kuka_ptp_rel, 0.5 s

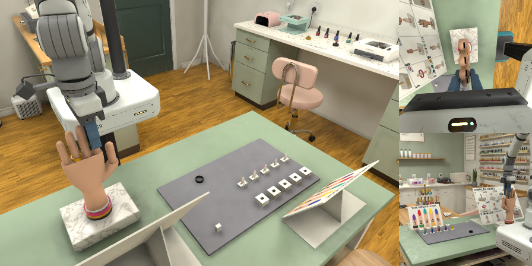R joints 17 10 123 1 47 73, 445 -117 1114, 0 1 -100, -100 1 0, 22. Torso joints 601. Base. Camera 975 -214 1478, -66 48 -58, 59 81 0

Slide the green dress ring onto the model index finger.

PTP_REL {A1 -0.06, A2 1.62, A3 0.98, A4 0.03, A5 -2.61, A6 0.02}
GRIP(0.3)
